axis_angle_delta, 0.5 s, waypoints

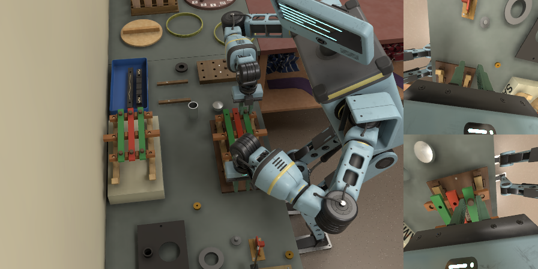R 366 -73 98, 0 -1 -100, -100 0 0, 25. L 454 322 167, 0 0 -100, 100 0 0, 28. Base. Camera 661 1140 1459, -6 -63 -77, -99 12 -2

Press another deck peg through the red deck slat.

right position: 0.1 -0.4 1.7; rotation: -0.76 0.65 -0.07 0.1; gripper: 2.5
left position: 0.0 0.0 0.0; rotation: -0.98 0.10 -0.16 0.1
base: 0.0 0.0 0.0
